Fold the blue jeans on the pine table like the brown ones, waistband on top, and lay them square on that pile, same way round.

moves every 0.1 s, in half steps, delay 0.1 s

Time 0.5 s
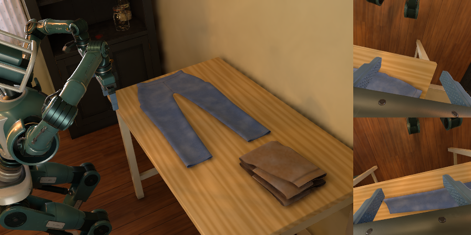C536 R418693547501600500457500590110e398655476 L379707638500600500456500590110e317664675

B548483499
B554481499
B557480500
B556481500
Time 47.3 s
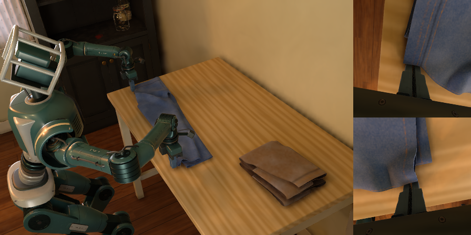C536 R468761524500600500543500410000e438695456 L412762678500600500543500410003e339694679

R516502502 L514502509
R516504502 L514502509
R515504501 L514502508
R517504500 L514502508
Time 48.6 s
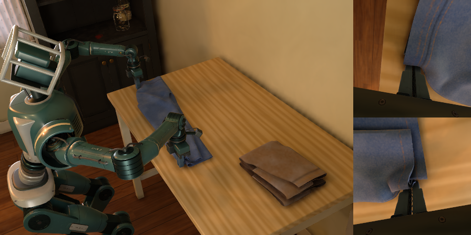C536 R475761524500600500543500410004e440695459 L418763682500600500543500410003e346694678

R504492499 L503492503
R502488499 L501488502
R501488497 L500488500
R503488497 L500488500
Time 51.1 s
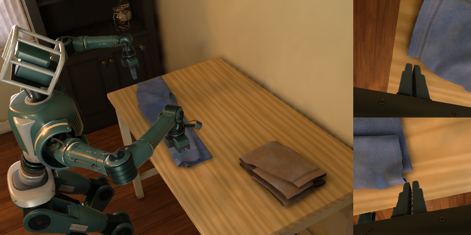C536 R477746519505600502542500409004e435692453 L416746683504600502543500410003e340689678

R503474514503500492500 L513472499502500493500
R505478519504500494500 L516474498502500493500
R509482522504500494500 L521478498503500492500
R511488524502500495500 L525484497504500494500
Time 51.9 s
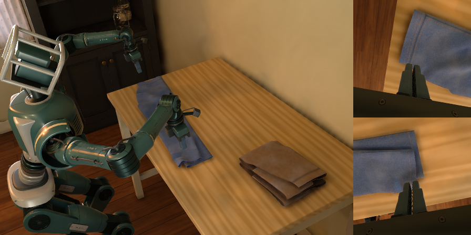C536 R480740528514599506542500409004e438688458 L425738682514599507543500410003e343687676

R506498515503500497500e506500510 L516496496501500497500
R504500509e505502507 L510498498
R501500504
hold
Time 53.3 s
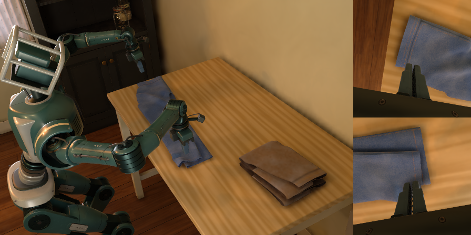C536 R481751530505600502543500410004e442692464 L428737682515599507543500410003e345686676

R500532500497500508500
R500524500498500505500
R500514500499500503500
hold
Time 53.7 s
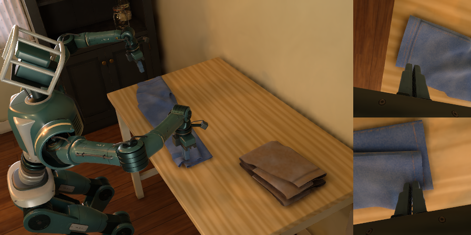C536 R481757530500600500543500410004e443693465 L428737682515599507544500410003e345686676

hold
R500500500
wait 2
R500502500
hold
R500504500
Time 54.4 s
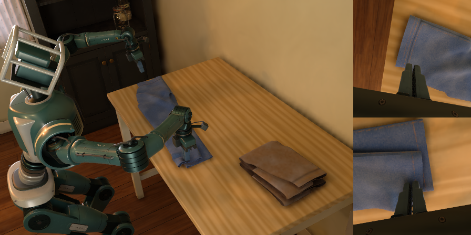C536 R481758530500600500543500410004e444694466 L428737682515599507544500410003e345686676

R500504500
R500504500
R500504500
R500504500
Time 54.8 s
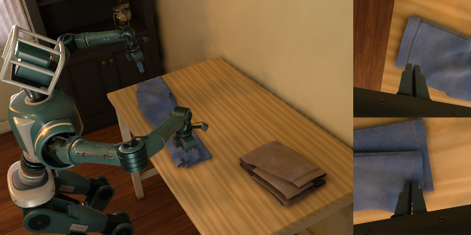C536 R481759530500600500543500410004e444694466 L428737682515599507543500410003e345686676

R500504500
R500506500
hold
R500498500
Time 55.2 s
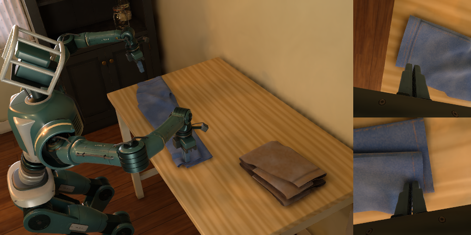C536 R481760530500600500543500410004e444694466 L428737682515599507543500410003e345686676

hold
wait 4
R502500499
R506500500
R509500501
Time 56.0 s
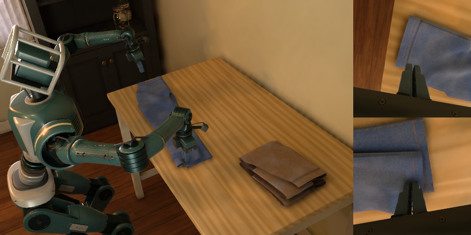C536 R482759530500600500543500410004e444694466 L428737682515599507543500410003e345686676

R511500500
R513500499
R513500499
R513500499
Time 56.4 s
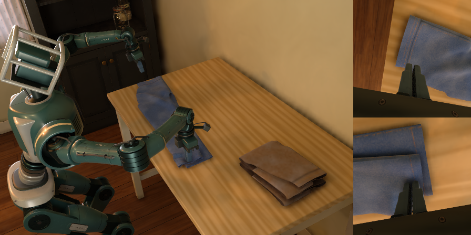C536 R484759530500600500543500410004e444694467 L428737682515599507543500410003e345686676

R514500499
R513500499
R513500499
R513500499
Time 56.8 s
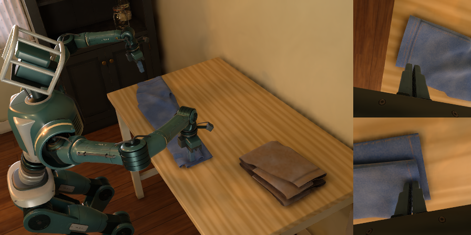C536 R487759530500600500543500410004e445695468 L428737682515599507543500410003e345686676

R512500498
R508500499
R506500500
hold
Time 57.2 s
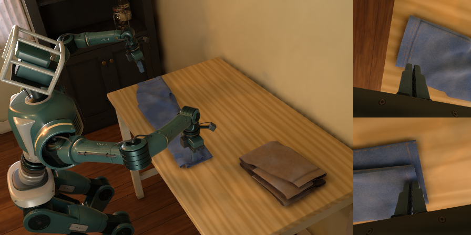C536 R489759529500600500543500410004e445695469 L428737682515599507543500410003e345686676

hold
hold
R500502500
R500504500
R500504500
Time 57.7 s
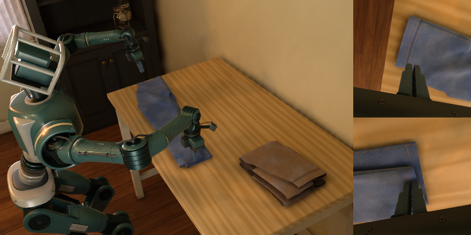C536 R489759529500600500543500410004e445695469 L428737682515599507543500410003e345686676

R500504500
R500504500
R502504499
hold
R504504500
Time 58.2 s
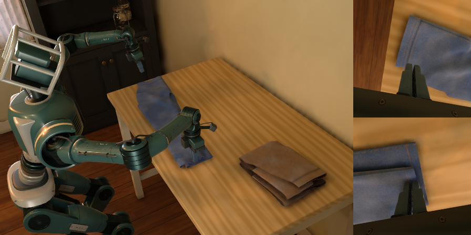C536 R489760529500600500543500410004e446695469 L428737682515599507543500410003e345686676

R507504502
R509504501
R511504500
R513504501
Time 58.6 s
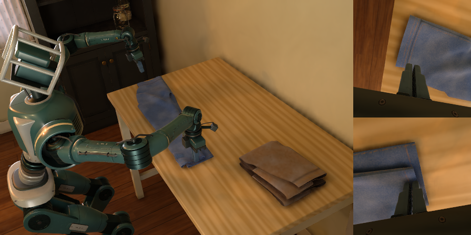C536 R491760530500600500543500410004e446695470 L428737682515599507543500410003e345686676

R513504501
R513504501
R513504501
R513504499
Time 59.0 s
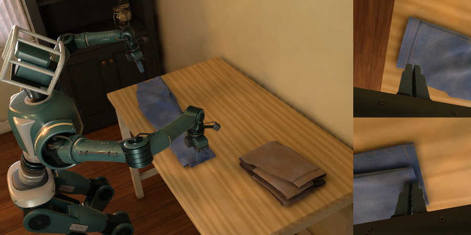C536 R493760530500600500543500410004e447695471 L428737682515599507543500410003e345686676

R513504499
R513504499
R511504500
R509504501
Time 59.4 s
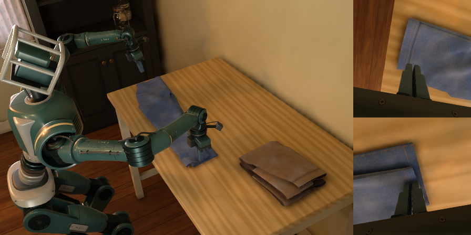C536 R496760530500600500543500410004e447696473 L428737682515599507544500410003e345686676

R506504500
hold
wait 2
R502496499
R502490499
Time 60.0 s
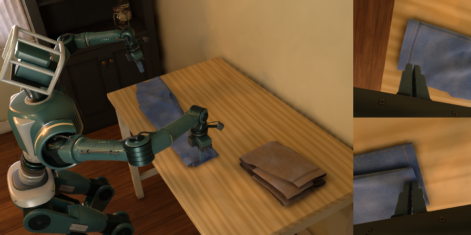C536 R496760530500600500543500410004e448696474 L428737682515599507543500410003e345686676

R502486499
R502482499503498501500
R502482499
R500484500502498499540
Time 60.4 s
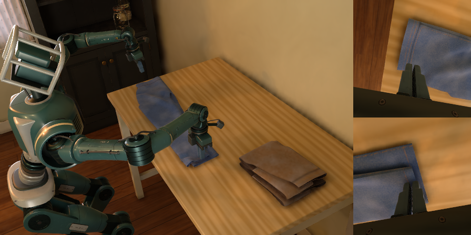C536 R497756530499600501544501410004e447695473 L428737682515599507543500410003e345686676

R499486503502498499540
R501488502503498501540
R501490502503498503540
R499488503503498503537
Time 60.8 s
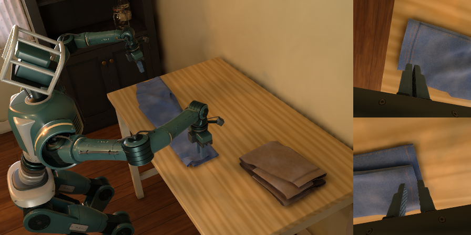C536 R497754530499600503545503411030e447694473 L428737682515599507543500410003e345686676

R499488503503498501500
R500490500503498501500
R500496500505496502500
R501502502
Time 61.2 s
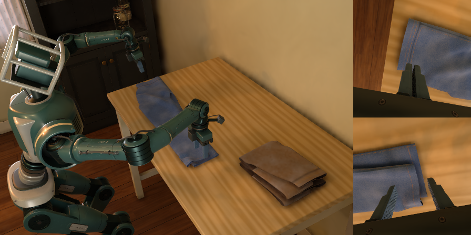C536 R496751531498600505547506412063e447694472 L428737682515599507543500410003e345686676

R499508503503498503500
R498510501503498503500
R500508500504498500500
R500508500
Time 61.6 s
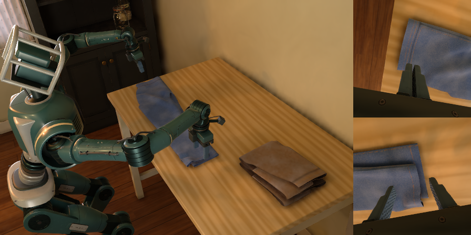C536 R496753531496600508548509413063e447695472 L428737682515599507543500410003e345686676

hold
hold
hold
R500506500501500502500
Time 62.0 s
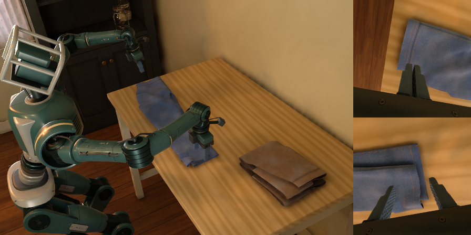C536 R496754531496600509549510413063e447695472 L428737682515599507543500410003e345686676

R498512501
R498516501501498502500
R498518501
R498516501
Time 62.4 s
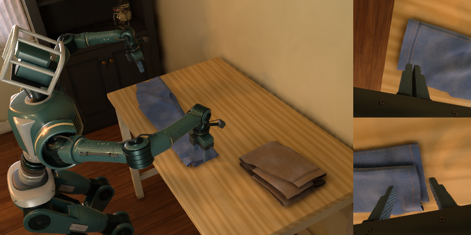C536 R496756531495599509549511414063e447696472 L428737682515599507543500410003e345686676

R498514501
hold
R500504500
hold
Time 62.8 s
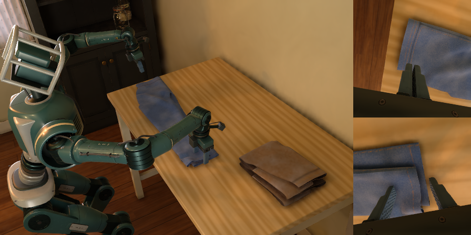C536 R496759531495599509549511414063e447697472 L428737682515599507543500410003e345686676

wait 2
R500502500
R500506500
R498508501
R499506503
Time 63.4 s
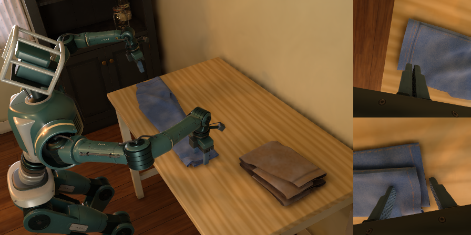C536 R496760531495599509549511414063e447698472 L428737682515599507543500410003e345686676

R501506502
R500508500
R500508500
hold
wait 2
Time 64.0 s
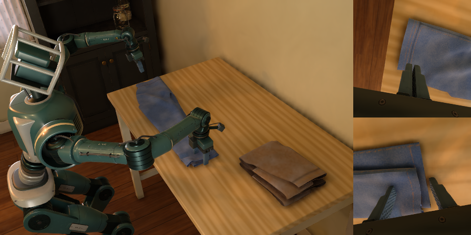C536 R496760531495599509549510413062e447698472 L428737682515599507543500410003e345686676

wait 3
R499508503503500501493
hold
R497506508501500502489
R494506511
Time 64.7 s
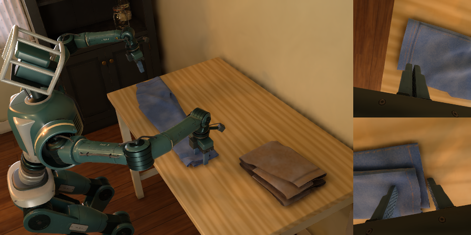C536 R496760532495600509549510413050e447698472 L428737682515599507543500410003e345686676

R493506509503500501491
R495506508
R496506506501500502494
R495506508
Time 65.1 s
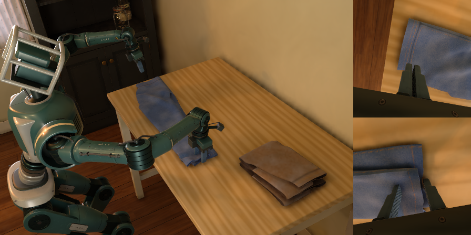C536 R495760533495599510549511413036e447698472 L428737682515599507544500410003e345686676

R496506506500500500494
R496506506
R497506503500500500493
R496508506
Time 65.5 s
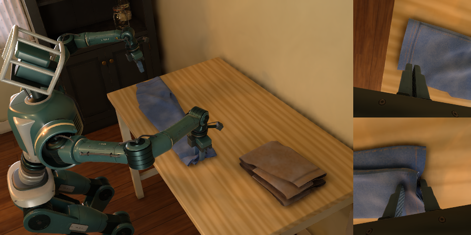C536 R494760534495599510549511413024e447698473 L428737682515599507543500410003e345686676

R496508506498500501493
R496506506
R495508504500500500493
R496508506
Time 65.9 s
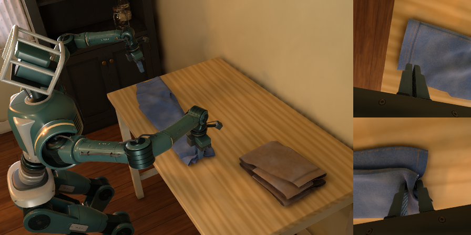C536 R494760535496599510549511413013e448698473 L428737682515599507543500410003e345686676

R496508506498498501493
R494506507499498503494
R494510507
R496510506
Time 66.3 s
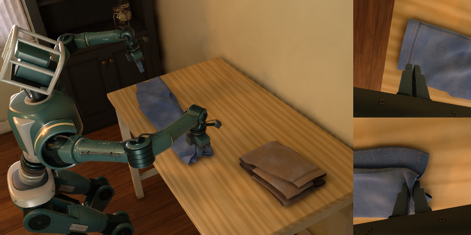C536 R493760536495599510549511414009e448698474 L428737682515599507543500410003e345686676

R495508504500500500500
hold
hold
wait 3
R498496505498500501500
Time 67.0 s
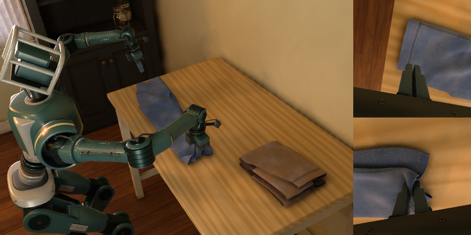C536 R493760537496599510549510413009e448698474 L428737682515599507543500410003e345686676

R495488508494500500500
R494482511490500497500
R492472514490500495500
R491464516490500495500
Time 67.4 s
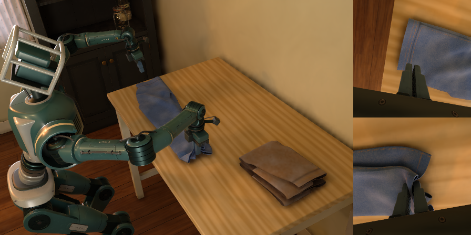C536 R492757539497600505549505413008e448695477 L428737682515599507544500410003e345686676

R492462518489500494500
R491462521486500492500
R488462524484500493500
R487466528484500493500
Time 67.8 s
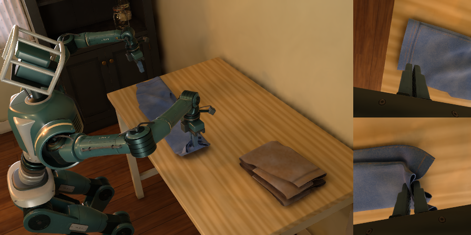C536 R490749542501600496549496413008e449691481 L428737682515599507544500410003e345686676

R486468529484500493500
R484470532484500493500
R483474533484500491500
R481478535484500491500
